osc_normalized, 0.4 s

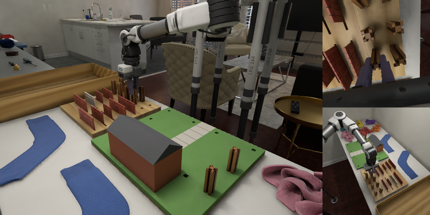R 602 -166 82, 1 0 -100, -100 8 -1, 17. Base. Camera 1141 483 406, -67 -60 -43, -67 74 0

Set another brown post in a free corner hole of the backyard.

[-0.003, 0.044, 0.177, 0.000, 0.000, 0.000, 1.00, 0.000, 0.000, 0.000]
